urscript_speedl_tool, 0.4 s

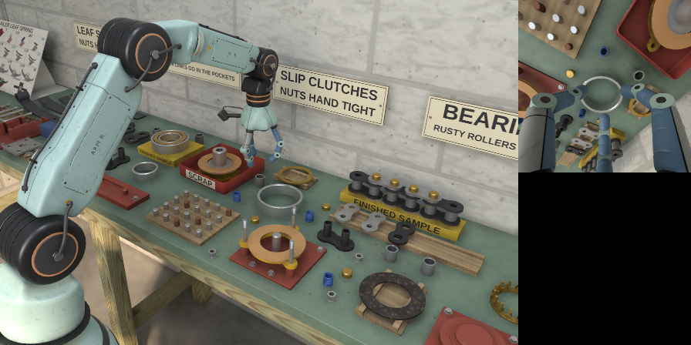R 2 565 1085, 1 100 -1, 57 0 82, 53, tips 0 -35 147, 30 17 147, -30 17 146. Base. Camera 707, 0 49 87, 100 0 0

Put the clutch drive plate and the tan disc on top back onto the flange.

speedl(in_tool([0.259, 0.094, -0.001, 0.00, 0.00, -0.53]), a=5)
rq_move(159)
set_thumb([0.000, 0.000, 0.000])
set_index([0.000, 0.000, 0.000])
set_middle([0.000, 0.000, 0.000])
set_base([0.000, 0.000, 0.000])
